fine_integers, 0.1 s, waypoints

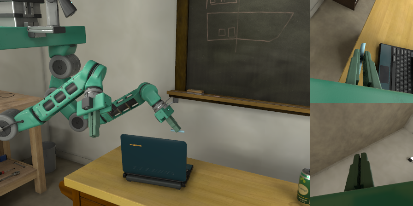R 505 -145 277, 42 -52 -74, 91 18 39, 2. L 546 402 135, 66 13 -74, 19 -98 0, 9. Base. Camera 1120 -836 634, -48 84 -26, 87 50 1
50496,-14546,27693,16508,17571,-1297,231,54649,40246,13516,-28549,-2762,-11001,893,0,0,0

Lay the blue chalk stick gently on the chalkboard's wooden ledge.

50466,-14509,27669,16544,17740,-1303,616,54657,40225,13453,-28580,-2785,-10847,658,-2,8338,14
